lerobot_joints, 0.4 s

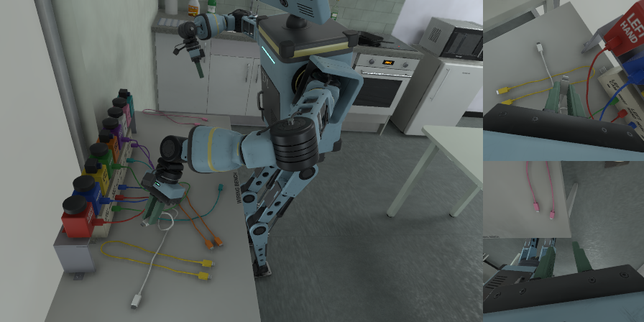R joints 89 82 -83 111 -71 94 -150, 312 -396 205, -32 27 -91, -6 -96 -27, 34. L joints 111 61 -120 100 -123 64 -88, 529 448 146, 38 33 -87, 64 -77 -1, 15. Torso joints 495. Base. Camera 471 1011 798, -23 -75 -62, -97 20 13
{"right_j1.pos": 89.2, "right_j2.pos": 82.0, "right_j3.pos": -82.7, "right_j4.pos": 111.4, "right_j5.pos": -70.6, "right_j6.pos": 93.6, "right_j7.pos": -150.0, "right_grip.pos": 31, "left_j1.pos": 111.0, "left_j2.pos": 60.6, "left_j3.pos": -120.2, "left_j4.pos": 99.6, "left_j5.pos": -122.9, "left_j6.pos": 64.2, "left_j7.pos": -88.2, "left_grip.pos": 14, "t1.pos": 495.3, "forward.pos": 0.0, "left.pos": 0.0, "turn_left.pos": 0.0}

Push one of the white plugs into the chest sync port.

{"right_j1.pos": 89.2, "right_j2.pos": 81.9, "right_j3.pos": -82.7, "right_j4.pos": 111.4, "right_j5.pos": -70.6, "right_j6.pos": 93.6, "right_j7.pos": -150.0, "right_grip.pos": 31, "left_j1.pos": 111.1, "left_j2.pos": 54.6, "left_j3.pos": -120.3, "left_j4.pos": 107.7, "left_j5.pos": -125.8, "left_j6.pos": 62.8, "left_j7.pos": -89.6, "left_grip.pos": 0, "t1.pos": 495.3, "forward.pos": 0.1, "left.pos": 0.0, "turn_left.pos": 0.0}
